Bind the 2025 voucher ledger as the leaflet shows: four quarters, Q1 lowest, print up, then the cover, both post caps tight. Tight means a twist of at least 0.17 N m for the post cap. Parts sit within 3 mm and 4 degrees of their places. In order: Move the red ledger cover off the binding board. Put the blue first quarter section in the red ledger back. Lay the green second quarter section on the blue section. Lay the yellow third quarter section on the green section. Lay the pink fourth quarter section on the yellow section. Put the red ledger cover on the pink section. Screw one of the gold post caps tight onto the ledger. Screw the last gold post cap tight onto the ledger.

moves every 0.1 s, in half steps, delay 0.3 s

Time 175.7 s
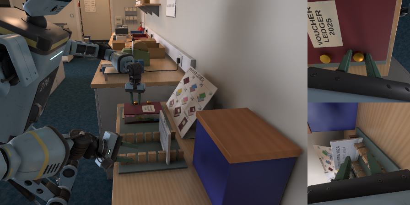C525 R484623402575549544469585458040e403566319 L473636537500600501400500496034e416566586

L500500500500396498500
L500502500500396498500
L502500502500394498500
L500500500500394500500
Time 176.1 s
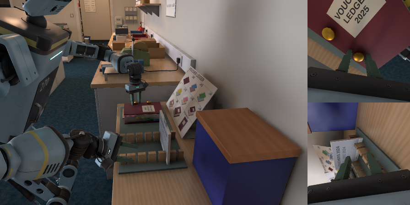C525 R484623402575549544469585458040e403566319 L473636537500600501432501427034e415568586

L500500500500394500500
L500500500500394498500e498506498
L500500500502396498500
L500500500500396500500
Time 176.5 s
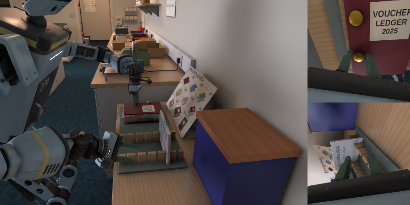C525 R484623402575549544469585458040e403566319 L473636537500600501504501400034e414571585

L500502500500394500500
L500500502500394498500
L500500500500396498500
L500500500500398498500e498508498
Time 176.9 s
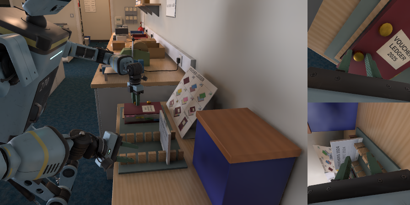C525 R484623402575549544469585458040e403566319 L473636537500600502574501432034e414573585

L500500500500416500500
L500500500500440500500
L500500500500468500500
hold
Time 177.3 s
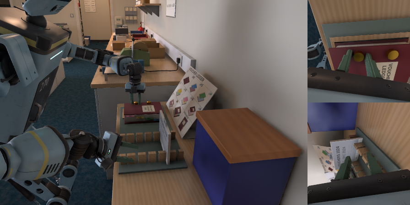C525 R484623402575549544469585458040e403566319 L473636537500600502600500502034e413575584

hold
L500500498500546500466
L500500498500590500500
L500500500500606502500
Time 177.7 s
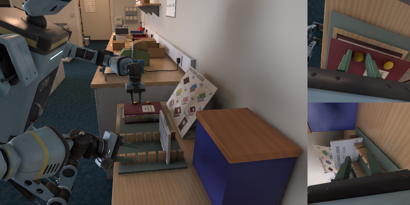C525 R484623402575549544469585458040e403566319 L473636537500600502598500522034e413576584

L500500500500606502500
L500500500500608502500
L500500500500608502500e508480503
L500500500500608502500
